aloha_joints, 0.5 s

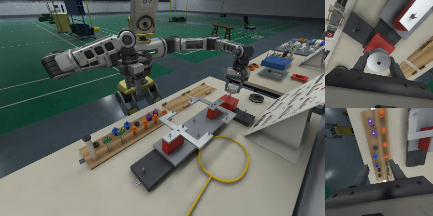R joints 109 68 -80 122 -68 108 -36, 330 -268 244, 0 0 -100, 100 9 0, 58. L joints 98 34 -94 66 -84 93 -32, 558 237 156, 0 -1 -100, -90 -44 0, 56. Torso joints 336. Base. Camera 846 -560 559, -60 54 -58, 66 75 1
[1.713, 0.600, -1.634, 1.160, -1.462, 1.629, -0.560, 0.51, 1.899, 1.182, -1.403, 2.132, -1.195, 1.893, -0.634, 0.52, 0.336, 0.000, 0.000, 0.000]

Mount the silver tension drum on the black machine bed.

[1.703, 0.617, -1.650, 1.192, -1.471, 1.603, -0.547, 0.41, 1.898, 1.183, -1.403, 2.133, -1.195, 1.893, -0.634, 0.52, 0.336, 0.000, 0.000, 0.000]
